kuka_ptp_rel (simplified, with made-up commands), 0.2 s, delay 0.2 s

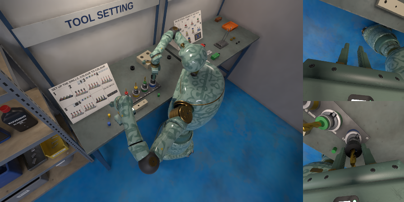R joints 110 45 -101 131 -116 100 -149, 358 -158 140, 0 0 -100, 41 -91 0, 41. L joints 127 79 -98 126 154 -130 70, 353 354 242, 0 0 -100, -43 -90 0, 24. Torso joints 317. Base. Camera 133 690 1069, 14 -54 -83, -94 -34 7

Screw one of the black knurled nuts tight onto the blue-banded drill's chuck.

R: PTP_REL {A1 -0.17, A2 0.03, A3 -0.11, A4 0.12, A5 -0.20, A6 -0.13, A7 0.16}
R: GRIP(30.9)
